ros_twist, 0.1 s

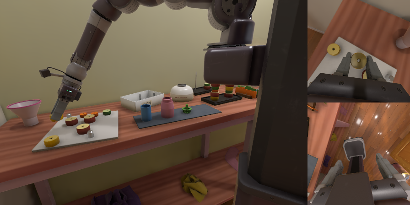R 325 -123 1108, 0 0 -100, 0 -100 0, 94. L -199 730 942, -49 26 -83, 46 89 1, 42. Base. Camera -460 147 1141, 82 48 -31, 49 -87 -5

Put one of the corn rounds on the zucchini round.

right_twist: {linear: {x: 0.000, y: 0.000, z: 0.000}, angular: {x: 0.00, y: 0.00, z: 0.00}}
right_gripper: {position: 0.094}
left_twist: {linear: {x: 0.175, y: -0.093, z: 0.150}, angular: {x: -0.08, y: -0.03, z: -0.37}}
left_gripper: {position: 0.032}
cmd_vel: {linear: {x: 0.000, y: 0.000}, angular: {z: 0.00}}
